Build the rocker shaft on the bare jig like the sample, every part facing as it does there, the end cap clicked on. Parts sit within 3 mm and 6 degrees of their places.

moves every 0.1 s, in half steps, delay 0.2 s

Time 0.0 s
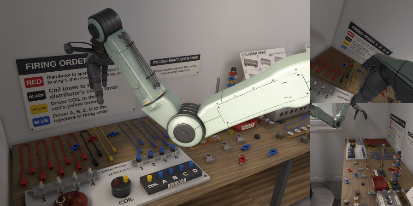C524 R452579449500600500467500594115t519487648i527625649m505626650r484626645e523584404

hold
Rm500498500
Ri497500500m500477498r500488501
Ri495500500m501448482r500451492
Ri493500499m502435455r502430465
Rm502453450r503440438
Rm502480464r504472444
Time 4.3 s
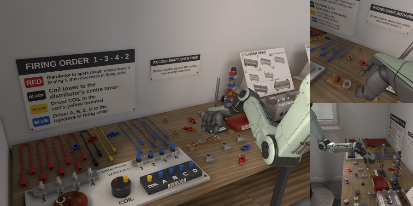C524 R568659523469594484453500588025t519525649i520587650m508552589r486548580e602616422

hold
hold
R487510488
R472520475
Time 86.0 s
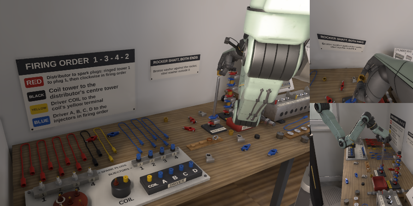C524 R582599557465594502504500600008t523536629i524573631m508554576r487552568e588608469

R498540499
R499552498
R501568498
R501586498
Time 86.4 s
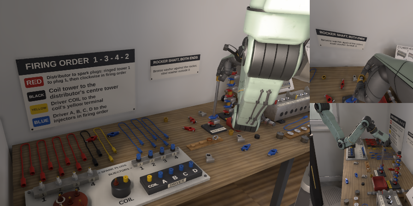C524 R582607558465594502504500600008t523536629i524573631m508554576r487552568e587612465

R501596498
R501598498
R501598498
R501596498
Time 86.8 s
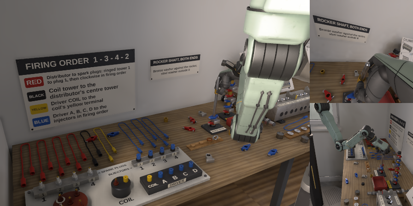C524 R582627558465594501504500600008t523536629i524573631m508554576r487552568e585619456

R501594498
R501590498t500505498i501494497
R501570498t500502499i500498499
R501548498t500499500i500501500
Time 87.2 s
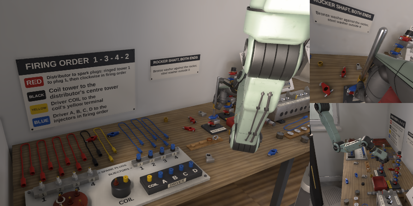C524 R582648558465594501504500600008t523536629i524573631m508554576r487552568e582624448

R501524498
Rt500499500i500501500
Rt500499500
R500500500t500496500i500503500
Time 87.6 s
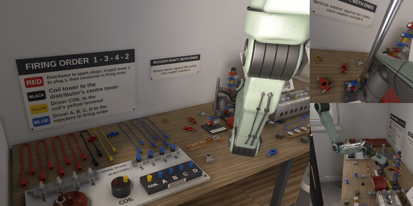C524 R582654557465594502504500600010t523535629i524575631m508554576r487552568e582625446

Rt500493501i499509499m500499504r500498503
Rt500493500i499509499m500498508r500497507
Rt500497500m500498509r500497508
Ri500502500m500499508r500498508
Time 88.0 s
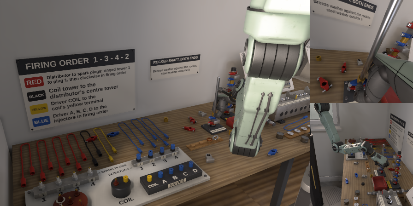C524 R582654557465594502504500600020t523529629i523582630m508553580r487550571e582625446

R501496498m500500506
R506478500r500500503
R515460498
R536460498r500500501
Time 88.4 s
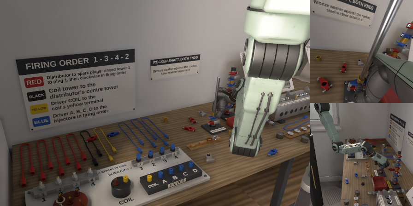C524 R583652557465594502504500600021t523528629i523585630m508552589r487548579e582625447

R551466498
R546454499499498502500
R531432501500494500500
R512412503498492499500
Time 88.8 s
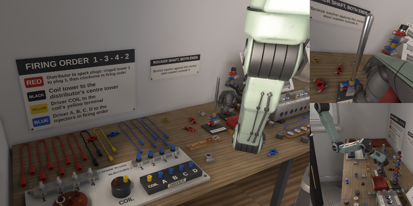C524 R592643557465594502504500600021t523528629i523585630m508552589r487548579e587622450

R499398504498490499500
R494392505500488500500
R491394504500488500500
R483396501500488500500
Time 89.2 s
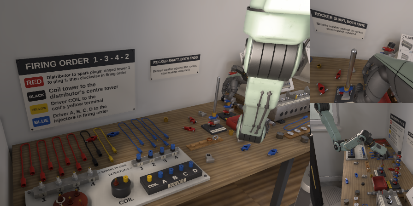C524 R593622558465594499497500600021t523528629i523585630m508552589r487548579e592615460

R471400500500486500500
R450420500498482499500
R428446496498480501500
R410480493499480502500
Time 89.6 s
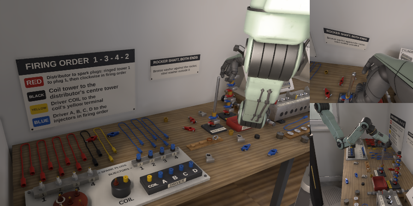C524 R586600557466594495486500599021t523528629i523585630m508552589r487548579e593605470

R401510490500480500500
R400534487500482500500
R403544488499484502500
R407550490499484502500
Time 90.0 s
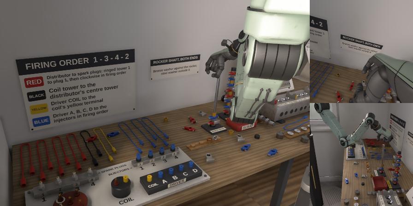C524 R565601555467594490471500596021t523528629i523585630m508552589r487548579e584607471

R407552490500484500500
R407552490500484500500
R406552487499486502500
R406550487501486502500
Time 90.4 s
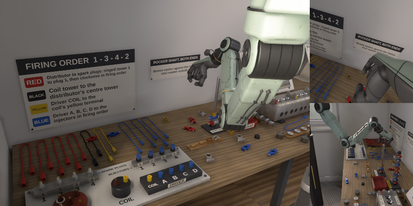C524 R544612552469594486460501591021t523528629i523585630m508552589r487548579e574612467

R408550488502484501500
R407550490500484500500
R408552488500486500500
R408552488502486501500
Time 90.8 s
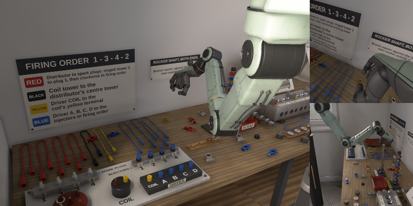C524 R524624549471594482449501586021t523528629i523585630m508552589r487548579e565616463

R408550488502486501500
R408550488502484501500
R407550490499484502500
R407550490499486502500
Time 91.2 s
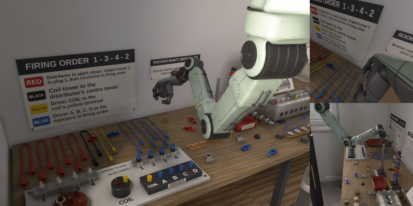C524 R503635547473594479439501579021t523528629i523585630m508552589r487548579e556617460

R405550489502486501500
R407550490502486501500
R407550490502486501500
R407550490501486502500
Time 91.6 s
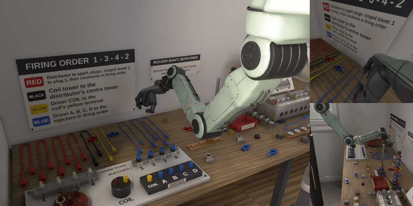C524 R482647544476594475430501571021t523528629i523585630m508552589r487548579e548615461

R407548490501486502500
R411546491502486501500
R421542492502488501500
R442530493502492501500
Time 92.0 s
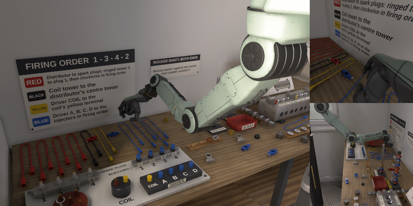C524 R462658541479594472422501563021t523528629i523585630m508552589r487548579e538609464

R461518497501494502500
R481508501
hold
hold
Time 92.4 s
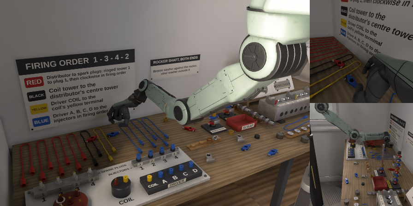C524 R452663540480594472419500558021t523528629i523585630m508552589r487548579e533604467

hold
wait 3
R502500501
hold
hold
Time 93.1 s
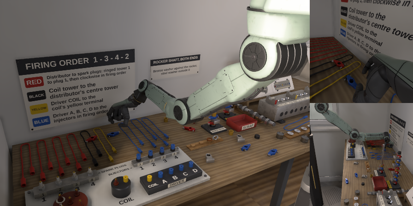C524 R453663540479594472419500559021t523528629i523585630m508552589r487548579e533604467

hold
R491514489501502498500
R481530478501504498500
R481538474500504500500
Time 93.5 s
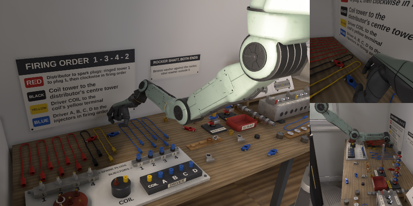C524 R452664539480594472419500559021t523528629i523585630m508552589r487548579e533604466

R484536477t500502500i500498500
R488534484500502500500t499505500i500495500
R493528490
R497516495502502501500i501495500
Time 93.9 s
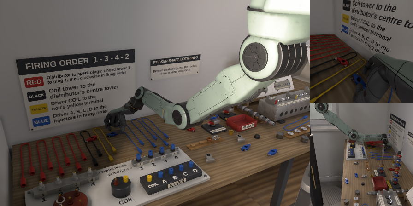C524 R448673534479594472421501561018t523530629i523582630m508552589r487548579e531607463

R499506498t500502500i500495500
Ri500495500
Rt500502500i500495500
Rt500503500i500495500
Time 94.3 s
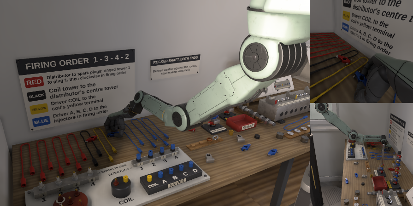C524 R448675534479594473421500562011t522534629i523576631m508552589r487548579e531608462

Rt500502500i500499500
Rt501501499i501498499
Rt501504497i501495497m500500497r500500497
R500496500t501506497i501493496m500500496r500500496
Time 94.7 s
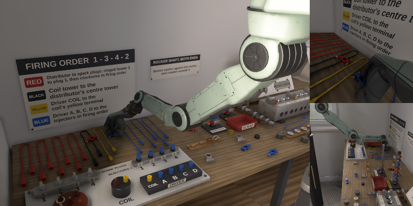C524 R448675534479594473421500562009t522535629i524575631m508552589r487548579e531608462

R504474501500502500500
R512452501500506500500t500507498i501492497m500500496r500500497
R532448505500516500500m500500496r500500497
R552454507498526499500m500500496r500500497
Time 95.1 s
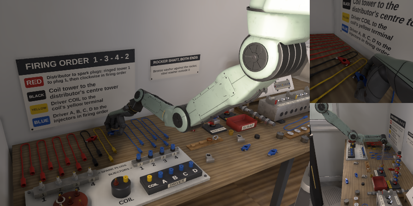C524 R449669534478594474423500563008t522536628i524573630m508552585r487548575e533610460

R564462508498532499500m500500496r500501497
R570466510500534500500m500500496r500501497
R572470511500536500500
R571470513498536499500m500501497r500501497
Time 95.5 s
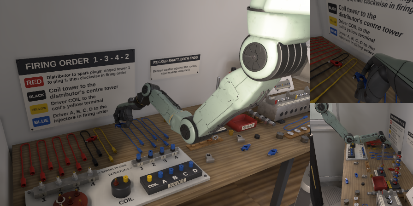C524 R462660536473594480439500579008t522536629i524573631m508553579r487549571e541619452

R569470512498536499500
R571470513500536500500
R572470511500536500500m500501499r500502499
R570470510499538498500
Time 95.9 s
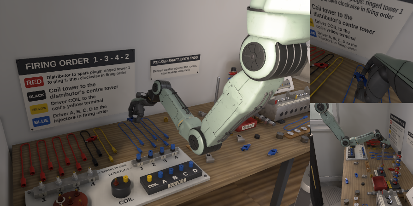C524 R478653539468594488464500593008t522536629i524573631m508553576r487550568e548624445

R572470511499538498500
R569470512501536498500
R569470512500536500500
R571470513498536499500
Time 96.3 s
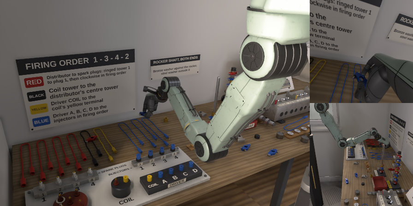C524 R493646542466594497492500600009t522536629i524573631m508554576r487552568e552627441

R571470513499536498500
R569470512501538498500
R569470512501538498500
R570470510499536498500
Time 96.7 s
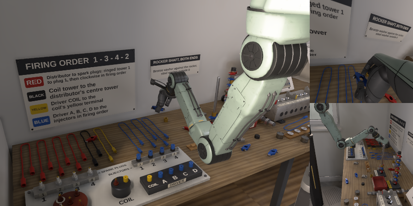C524 R509639545466594507520500598009t522536629i524573631m508554576r487552568e554628439

R569470512498536499500
R569470512500538500500
R569468512501536498500
R568468511499536498500
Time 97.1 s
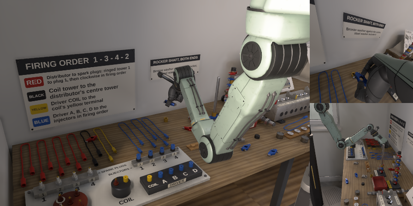C524 R524633547469594516546500589009t522536629i524573631m508554576r487552568e555627441

R569468514499538498500
R569470514499538498500
R567470513498536499500
R563470512498534499500
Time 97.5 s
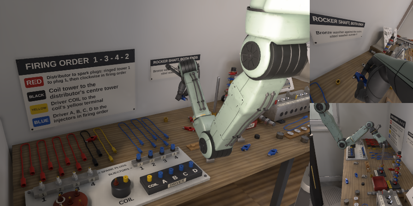C524 R540626550475594524569500572009t522536629i524573631m508554576r487552568e555625446

R554476509501528498500
R538484507501520498500
R520490504499512498500
hold
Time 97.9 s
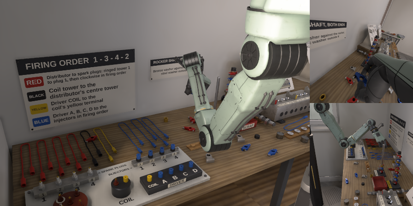C524 R551621552480594529583500556009t522536629i524573631m508554576r487552568e556623451

R500500500
hold
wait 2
R500496500
R500486500e500486500
